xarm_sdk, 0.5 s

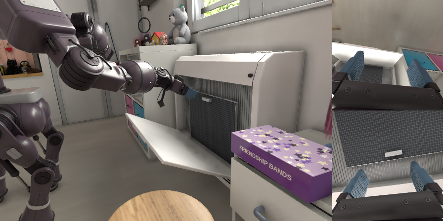R 863 -215 530, 86 1 -51, 0 100 1, 91. L 457 -35 696, 0 0 -100, 0 100 0, 94. Camera 438 -1027 707, 34 90 -27, 93 -37 -6
right.set_servo_cartesian([863.2, -215.1, 529.8, 179.3, 59.4, 179.6])
right.set_gripper_position(823)
left.set_servo_cartesian([457.4, -34.5, 695.5, -179.9, 0.1, -180.0])
left.set_gripper_position(850)

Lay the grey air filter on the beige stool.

right.set_servo_cartesian([910.6, -198.7, 508.2, 179.0, 65.1, 179.3])
left.set_servo_cartesian([457.3, -34.7, 695.5, -179.9, 0.1, -180.0])
